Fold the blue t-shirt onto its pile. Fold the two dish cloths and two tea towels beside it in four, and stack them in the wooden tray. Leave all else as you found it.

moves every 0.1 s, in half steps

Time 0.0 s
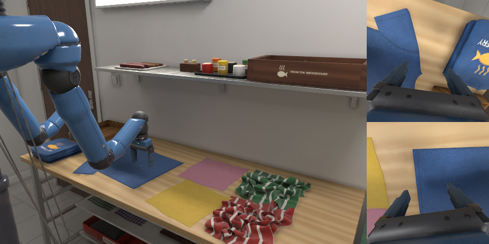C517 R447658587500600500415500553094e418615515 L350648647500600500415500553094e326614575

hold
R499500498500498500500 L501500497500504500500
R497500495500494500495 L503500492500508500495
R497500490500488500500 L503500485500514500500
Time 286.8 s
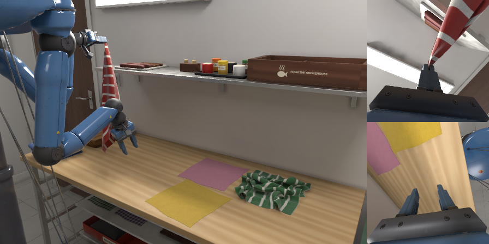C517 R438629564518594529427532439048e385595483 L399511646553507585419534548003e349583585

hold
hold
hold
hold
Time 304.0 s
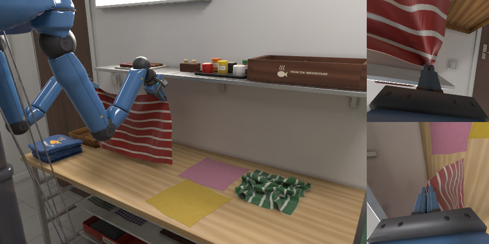C517 R475580604534577554460564434006e419591529 L377574667548541577415500553003e312597568

hold
hold
hold
hold
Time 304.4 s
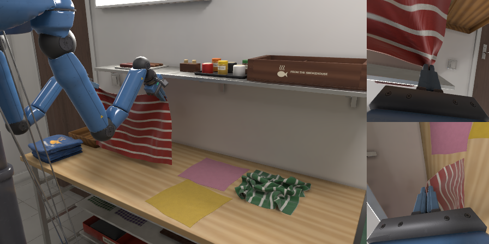C517 R475580604534577554460564434006e419591529 L377574667548541577415500553003e312597568

hold
hold
hold
hold
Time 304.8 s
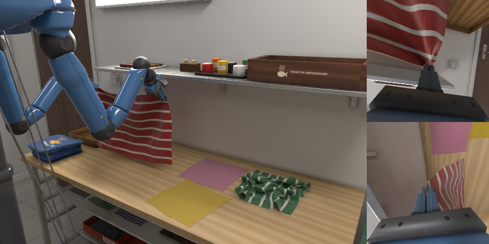C517 R475580604534577554460564434006e419591529 L377574667548541577415500553003e312597568

hold
hold
hold
hold
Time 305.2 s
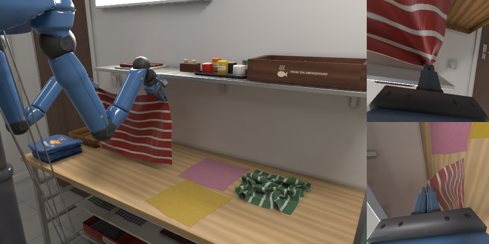C517 R475580604534577554460564434006e419591529 L377574667548541577415500553003e312597568

hold
hold
hold
hold
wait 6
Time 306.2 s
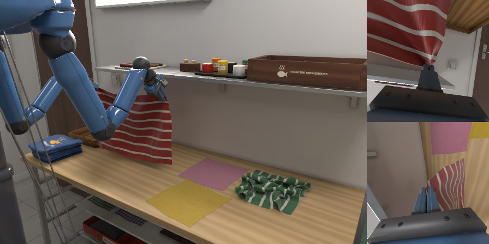C517 R475580604534577554460564434006e419591529 L377574667548541577415500553003e312597568

R497506495 L495508496
R497516490498500501500 L493516490498500501500
R496526484496500502500 L490526485497500504500
R492532477496500502500 L489534479497500504500
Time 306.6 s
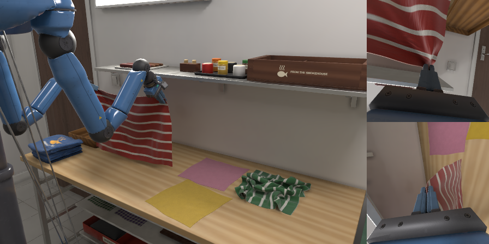C517 R475583603534578553460563433006e418592526 L376578666548543577415500553003e310598565

R487538471496500502500 L483540473496500502500
R484542465495500503500 L478542466495500503500
R480540461493500504500 L475542461495500503500
R475538457492500506500 L473538457495500503500
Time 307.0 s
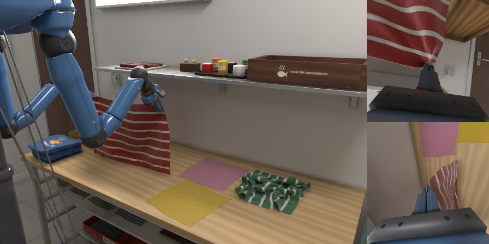C517 R471592595532580550459559431006e412595518 L371587658547546575415500553003e304598556

R473536453492500506500 L472536454496500505500
R472532454491500505500 L472534454497500504500
R472532454491500505500 L472534454495500503500
R472534454491500505500 L472534454493500504500
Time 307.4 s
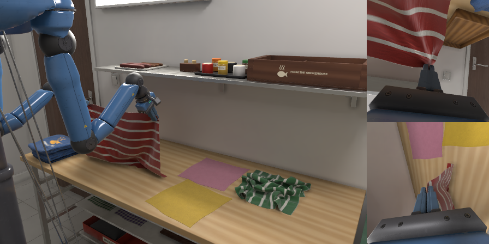C517 R465600585529585545456553428006e405597510 L365595648546550574415500553003e296596544

R472536454493500504500 L472536454494500505500
R472536456494500505500 L472536456494500505500
R475536457496500505500 L472536456491500505500
R475536457495500503500 L472538454491500505500
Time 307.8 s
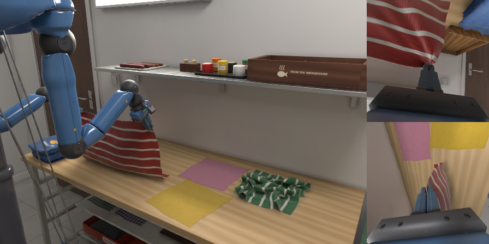C517 R459608575526588541455548425006e397598501 L359603638544556571415500553003e288592534

R473536457495500503500 L472540456491500505500
R473536457495500503500 L472540456492502506500
R475536457493500504500 L472540456492502506500
R475538457491500505500 L473538457491500505500
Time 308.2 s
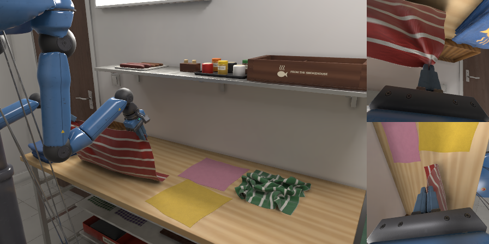C517 R453617565524590537453544423006e388597492 L352612628542562567415500553003e281587525

R474540459490500507500 L474540459489500506500
R474542459489500508500 L474542459490500507500
R476544458486500507500 L474544459490500507500
R476544458486502507500 L474544459490500507500
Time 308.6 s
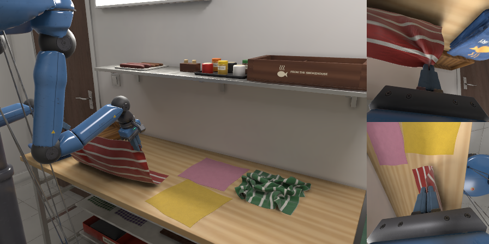C517 R447626556519594529451534420006e381595486 L347622619539569562415500553003e276582519

R476544458487502509500 L474544459490500507500
R477542460489500508500 L474544459489500506500
R481538467489500506500 L477540465491500505500
R483532473489500506500 L483532473494500505500
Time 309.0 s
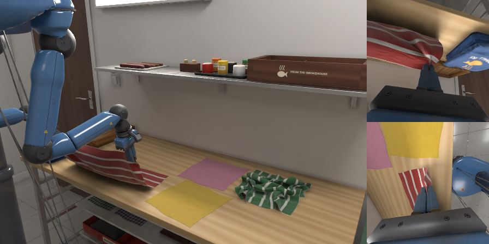C517 R442636547514597520449524417006e376593483 L341631610536574557415500553003e271577515

R488522481493500504500 L487524480496500505500
R491516487495500503500 L491516487496500502500
L496508493
R499502498
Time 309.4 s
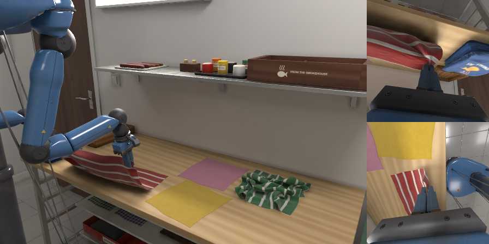C517 R440639544511598516449519416006e375593481 L339635607534577555415500553003e269576514

hold
hold
hold
hold
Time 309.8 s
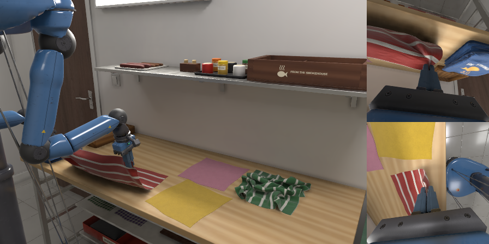C517 R440639544511598516449519416006e375593482 L339635607534577554415500553003e269576514

hold
hold
hold
hold
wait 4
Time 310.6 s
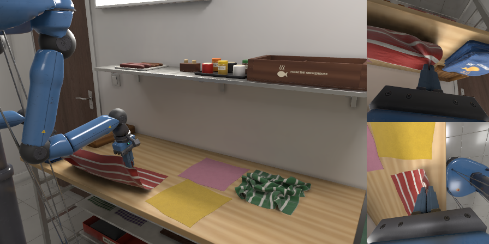C517 R440639544511598516449519416006e375593482 L339635607534577554415500553003e269576514

hold
hold
hold
hold
hold
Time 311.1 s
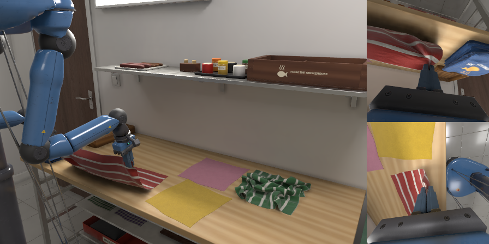C517 R440639544511598516449519416006e375593482 L339635607534577554415500553003e269576514

hold
hold
hold
R505504504498500501500 L502506504496500502500
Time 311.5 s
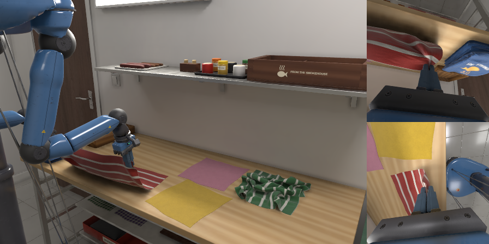C517 R440639544511598516449519416006e375593482 L339635607534577554415500553003e269576514

R508508511496500502500 L505510506495500503500
R514512518494498505500 L509514513492500506500
R516516523492498506500 L514520518489500508500
R520522530489498506500 L516526523486498507500
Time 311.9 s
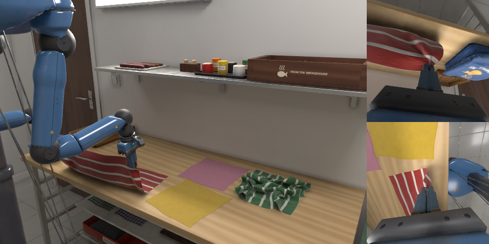C517 R443643549508599511449513415006e381595486 L341639610530582549415500553003e274581518

R526524536489498506500 L519528528484498508500
R527522538489500508500 L523526531482498509500
R527520538487500509500 L524526533482498509500
R527518538486498507500 L526524536485498510500
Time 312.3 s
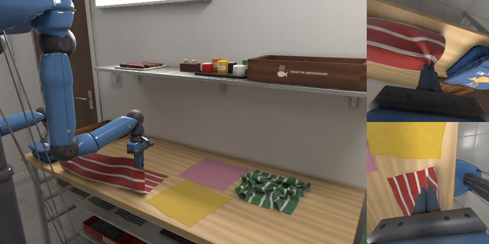C517 R449647556502600502449503414006e393598497 L346645616525589539414501551003e284589529

R527516538486498507500 L527522540487500509500
R527514540487498509500 L529520543486500507500
R527514540485498510500 L529520543486498507500
R527514540485500510500 L529520543487498509500
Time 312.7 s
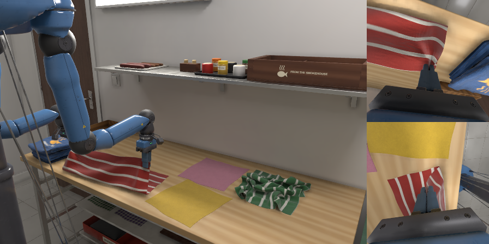C517 R455651566494599489451488414006e405597510 L353650627518594528413501550003e295596543

R527516538487500509500 L527522543489498508500
R527518538489498506500 L526526541488498506500
R527520538491498505500 L524530537488500506500
R524524537494500505500 L522532538489500508500
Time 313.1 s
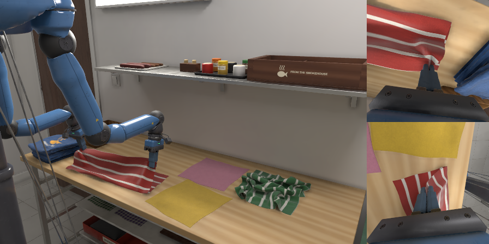C517 R461656575489598481453478415006e415594523 L359657636512597519413501549003e305598557

R523528535496500505500 L521536536489498508500
R523532535498498501500 L520538535489498508500
R522536534498498501500 L518538531488500506500
R520538530502500499500 L517540529488500506500
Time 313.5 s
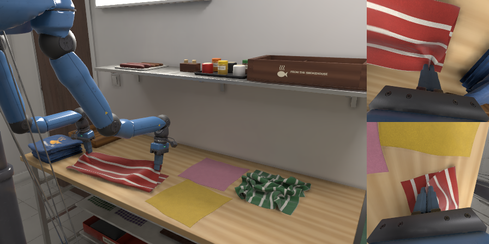C517 R466664582487597478454475415006e424588534 L363666643506599509413501549003e314597570

R518540527505500497500 L517542527487500509500
R516538521505500497500 L514538522489500508500
R511532517505500497500 L508530516492500506500
R508524511 L506524511494500505500
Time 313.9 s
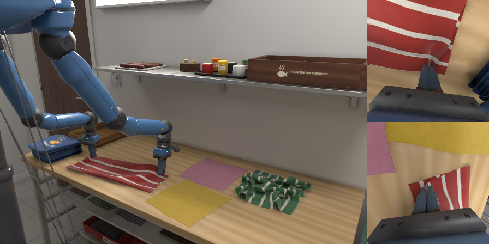C517 R469672587489598482453479414006e429584540 L366674648501600501413500548003e322594582

R505516506 L504518507
R502506504502500499500 L502508504498500501500
hold
R499500498
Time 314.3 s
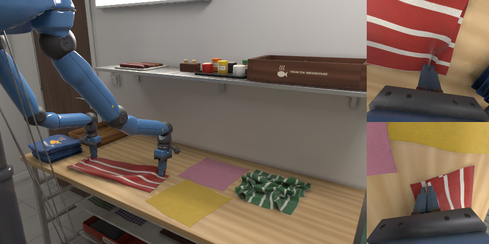C517 R470674588490598482453480414006e430582542 L367676649500600499413500548003e324592586

hold
hold
hold
R506504503 L503504505
R510506506500500500510 L503508510500500500510
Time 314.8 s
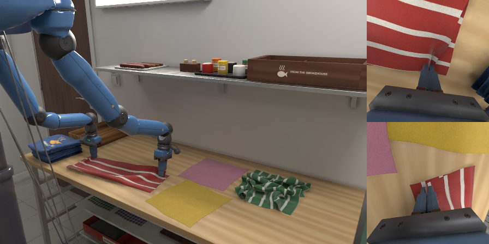C517 R470674588490598482453480414006e431581542 L367676649500600500413500548003e325592586

R508504503500500500503 L500506509500500500507
R503500501499500498509 L495502507500500500513
L491498505
R499500498500500500507 L490498503500500500515
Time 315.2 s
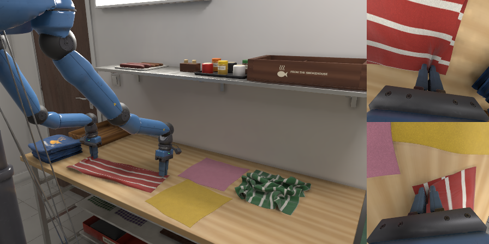C517 R471675588490598482453480414008e432580544 L366677651500600499412501548009e325591588

R500500500 L491500505
R501498502500500500515 L493500504502500499509
R501500502502500499500 L493500504
R502500504504500498500 L491500505501500502508
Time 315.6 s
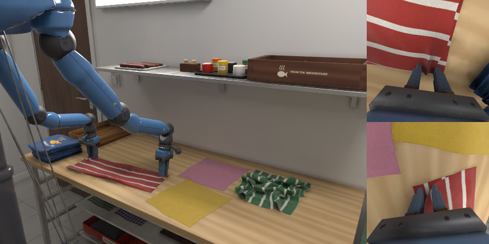C517 R471675589491598483453480414023e432580544 L364677651501600500412501548032e324592587

R503500505504500498500 L489498506
R504502507504500498500 L491498505500500500508
R505502509504500498500 L493500504
R505500509505500497500 L495500503
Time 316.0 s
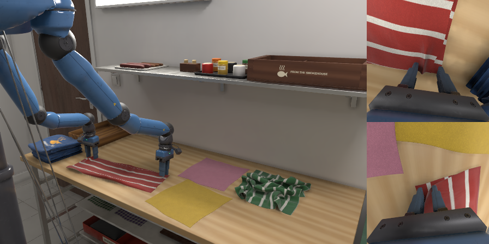C517 R472675590492599485453483414023e432580544 L363677652500600500412500548048e324592588

R506500512505500497500 L496498502
R510502515507500496500 L496496502
R511500521509500495500 L498496501
R512500523506500495500 L497494499500500500503
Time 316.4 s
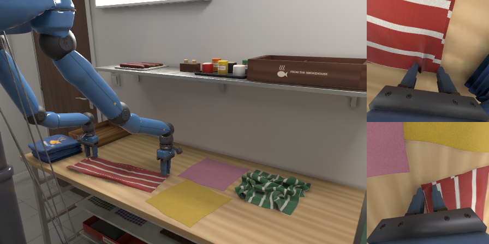C517 R474675593494599490452488413023e432579544 L362676653500600500412500548048e323592588

R511500521506500495500 L497492499
R509498518509500495503 L500490500
R507494514511500494500 L503486501504500498500
R506484511513498491505 L503480501505500497500
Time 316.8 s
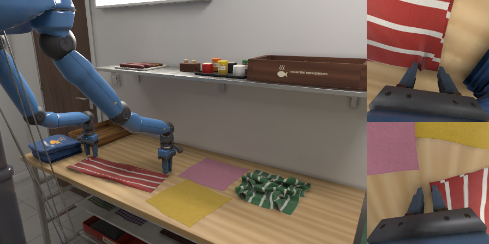C517 R476675598499600497452497412026e432580545 L362674653501600501413500548051e322592587

R503472510515498490500 L504472498507500496500
R500460509516500492500 L506462499508500494500
R502452508516500492500 L508458498506500495500
R501452506513500491500 L509456500507500496500
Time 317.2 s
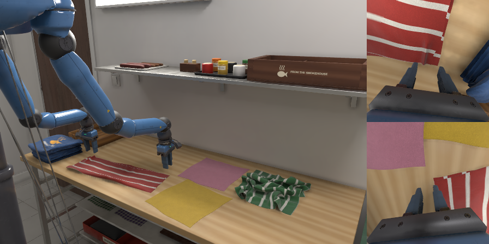C517 R477668600505600507453509412028e425587535 L363668653504600506412501548051e320594582

R500470504 L504474500
R501490502502500499503 L502492499
hold
hold
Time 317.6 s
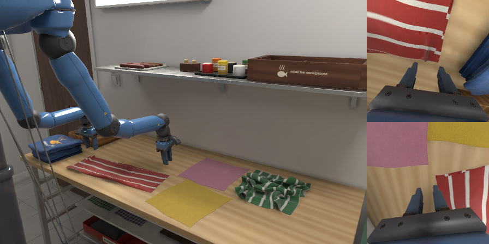C517 R477663601508599512453514413028e423589533 L364663653505600508413500548051e319595580

hold
hold
hold
hold
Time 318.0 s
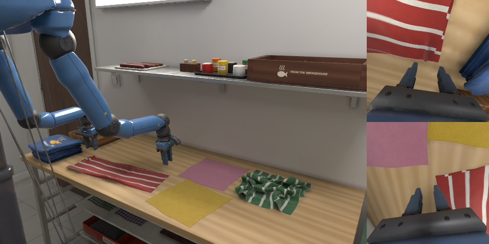C517 R477663601508599512453514413031e423589533 L364663653505600508413500548051e319595580

hold
L501510497498500501493
L503522494496500502482
L503530489493500504500
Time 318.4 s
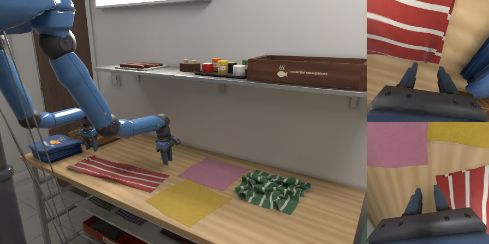C517 R477663601508599512453514413031e423589533 L364665652504600507413500548051e320594581

L502534487491500505471
L502536490491500505500
L501534493493500504500
L500528496496500502500
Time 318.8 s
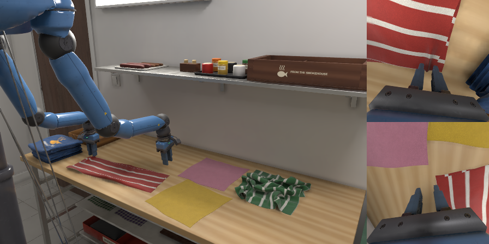C517 R477663601508599512453514413031e423589533 L365672650501600501413500548022e323593585

L499524498
L500516500
L500510500500500500506
L496504502
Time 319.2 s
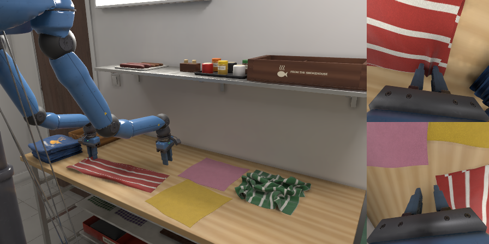C517 R477663601508599512453514413031e423589533 L365677650500600500413500548022e324592587

L494502501500500500512
L492502502
L493502504500500500519
L493502504
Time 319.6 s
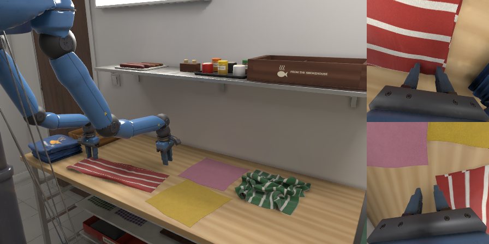C517 R477663601508599512453514413031e423589533 L364677651501600500413501548041e323592587

L492502502501500502506
L492502502
L494502501
L495502503
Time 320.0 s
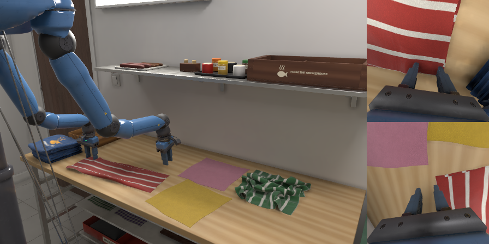C517 R477663601508599512453514413031e423589533 L362677651500600500412500548047e323592587

hold
hold
hold
R492492493502506499500 L501488497500504500500
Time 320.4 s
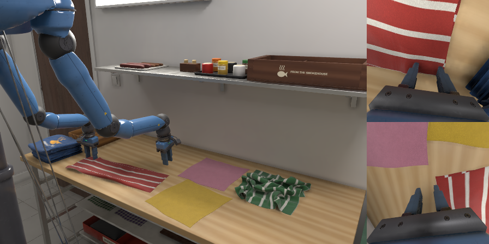C517 R477662601509599512452515413031e423589533 L362677651500600500413500549047e323592587

R484484486504514500504 L503472496500510500500
R476478476507520501500 L505456497502514499497
R471472470507526501506 L507446496502520499500
R470472468507528501500 L511446492502526499500
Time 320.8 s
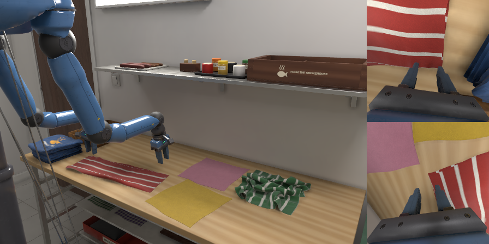C517 R471657595511598515438519423037e416593525 L364667651501600501420500560047e322593584

R470476473508526503500 L515454490502532499500
R472480476506522503500 L520462490503536501500
R473482478504520503500 L521468489503536501500
R476484479504518503500 L523470488503536501500
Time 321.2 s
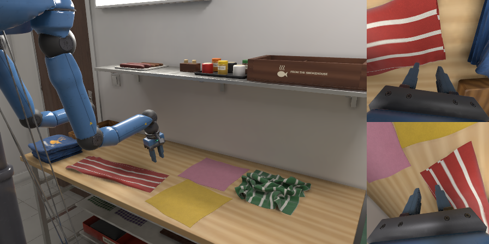C517 R465653590512598518426521436037e410596517 L368659648501600503439498579044e321594581

R476484481504518503503 L523470488503538501500
R475484482504518503500 L526472484503538501500
R477484482506518503504 L527474483503536501503
R480486483506516503500 L529476483501536502500
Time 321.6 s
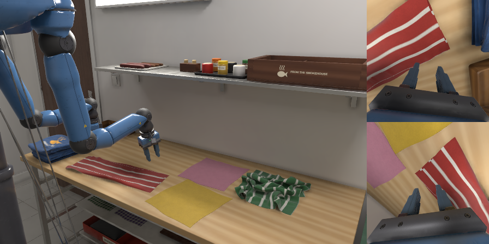C517 R461649586512597520418521446041e405597511 L373653645501600505461496592044e322594580

R480488483504516503500 L529478483503536501500
R480490488504518503500 L531480482503536501500
R480490488504518503500 L533482481503538501500
R482490487504518503500 L535482480503538501500
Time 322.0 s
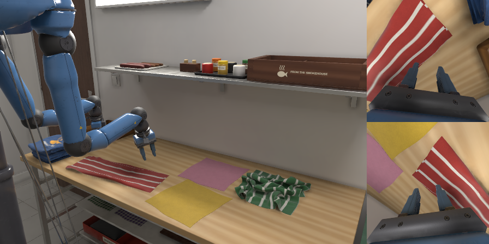C517 R456647583513597521411521460041e401598507 L381648640502600507493493600047e324594579

R482492487505518502503 L535484480502536499500
R484492490505518502500 L535486480502536499500
R484492490505518504504 L534488478503536501500
R486492490505518504500 L535490480503536501500
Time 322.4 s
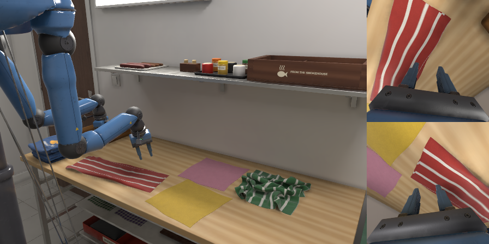C517 R452645580514596523406520474045e398598503 L389645636504600508521492597047e327594578

R486494490504518503505 L535492482503536501500
R485496492505518502500 L536494479503538501500
R485496492505516502500 L534496478503538501500
R486496491504514503500 L535496480501536502500
